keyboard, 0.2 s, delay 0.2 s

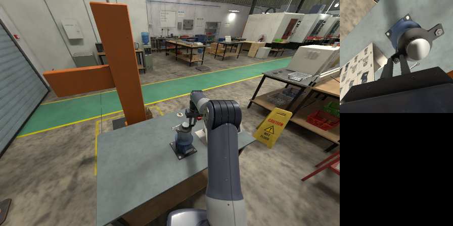R 163 561 600, 0 100 0, -99 0 -12, 21. Base. Camera 1580, 0 61 79, 100 0 0

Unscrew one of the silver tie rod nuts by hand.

> e25
